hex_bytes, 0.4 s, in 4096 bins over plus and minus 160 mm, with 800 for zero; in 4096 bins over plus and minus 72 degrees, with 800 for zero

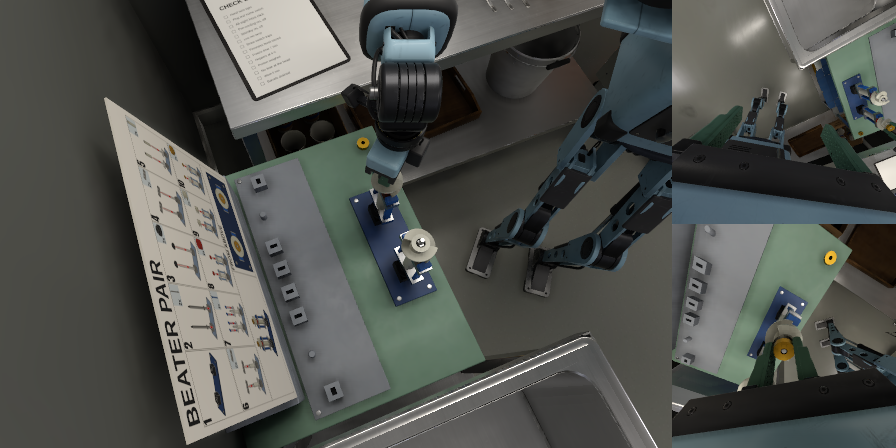R 80 636 321, 0 100 0, 46 0 89, 25. L 483 374 103, 0 100 0, -94 0 34, 110. Base. Camera 1629, -1 94 34, 100 1 0

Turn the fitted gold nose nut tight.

8008008007FF801AA4FF6800800800800800800000800800800
